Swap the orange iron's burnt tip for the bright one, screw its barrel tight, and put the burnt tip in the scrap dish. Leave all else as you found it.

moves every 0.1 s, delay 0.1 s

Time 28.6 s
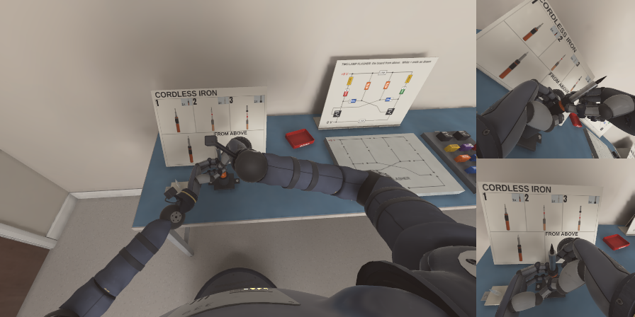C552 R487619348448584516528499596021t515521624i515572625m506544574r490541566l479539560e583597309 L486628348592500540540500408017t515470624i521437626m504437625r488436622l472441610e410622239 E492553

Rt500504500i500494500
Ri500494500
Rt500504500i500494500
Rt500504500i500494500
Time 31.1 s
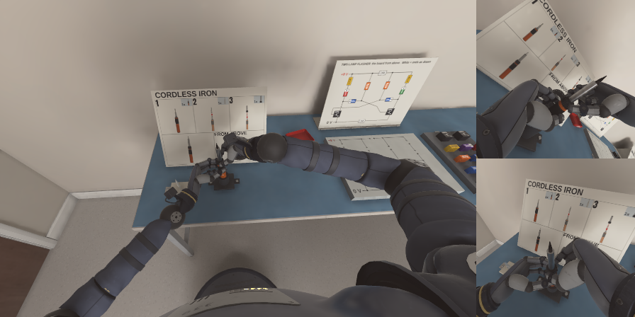C552 R487619348447584488477499597010t517529624i515561625m507545562r490542556l478542551e596587310 L486628348591500541541501409017t516470625i521438625m504437625r488436621l472441609e410622239 E492553

R499499501499484500500
R499500501499484499500e502482509
R499500501499484499500
R499499501500485500500
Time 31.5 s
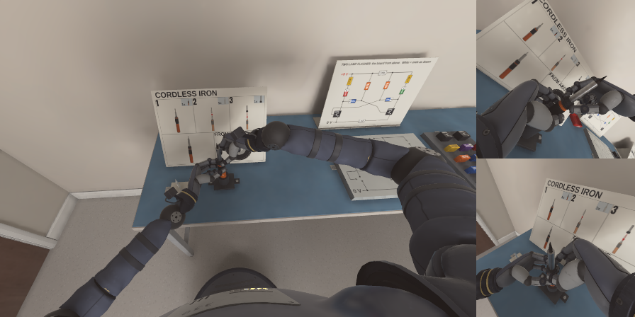C552 R487619348453584473452501587009t516529624i515562625m507545562r490543556l478542551e598578314 L486628348591500540540501409017t516470625i521438625m504437625r488436621l472441609e410622239 E492553

R499499500500490500500
hold
hold
hold
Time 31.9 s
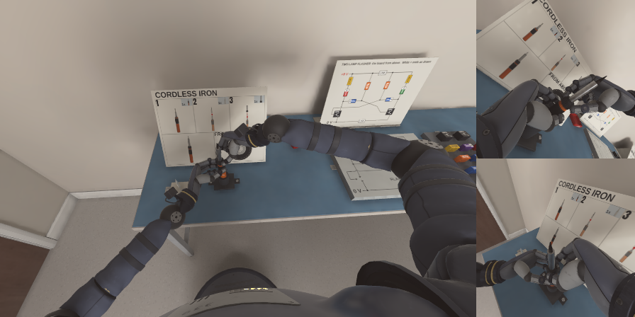C552 R487619348455584469444501583009t516529624i515562625m507545562r490543556l478542551e598576315 L486628348591500540540501409017t516470625i521438625m504437625r488436621l472441609e410622239 E492553

R500500500499500501500t500514496i502486496
R500500500499500502500t501500500i500499500
Rt500498500i500501500
Rt500497500i500502500
R499500499500500499500t500497500i500503500
